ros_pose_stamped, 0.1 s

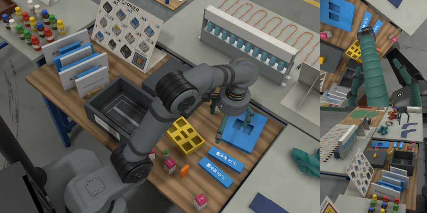R 592 -25 332, 0 0 -100, -2 -100 0, 128. Base. Camera 20 -419 1345, 34 48 -81, 83 -56 2
pose: {position: {x: 0.5917, y: -0.0247, z: 0.3325}, orientation: {x: 1.000, y: -0.010, z: -0.001, w: 0.000}}
gripper: {position: 0.1280}
base: {forward: 0.0000, left: 0.0000, turn_left: 0.000}

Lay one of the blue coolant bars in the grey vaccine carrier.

pose: {position: {x: 0.5925, y: -0.0297, z: 0.2862}, orientation: {x: 0.999, y: -0.035, z: -0.001, w: 0.000}}
gripper: {position: 0.1150}
base: {forward: 0.0000, left: 0.0001, turn_left: 0.000}
